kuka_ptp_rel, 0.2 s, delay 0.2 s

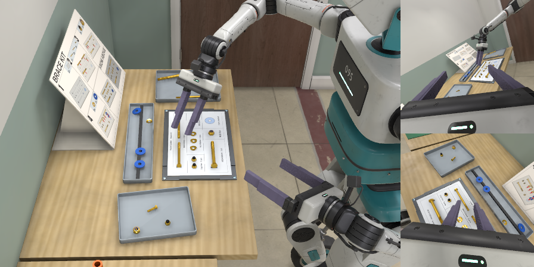R joints 84 56 -96 105 -96 45 1, 548 -164 78, 39 44 -81, 75 -67 0, 41. L joints -27 24 27 142 100 -57 110, 364 163 214, 60 -80 -7, -77 -55 -33, 128. Torso joints 333. Camera 620 926 1017, -9 -75 -66, -100 10 2

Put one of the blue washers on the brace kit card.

R: PTP_REL {A1 0.59, A2 -8.17, A3 -0.45, A4 -7.62, A5 -3.74, A6 1.43, A7 8.96}
L: PTP_REL {A1 0.04, A2 -0.01, A3 -0.10, A4 -0.04, A5 -0.09, A6 0.02, A7 0.00}
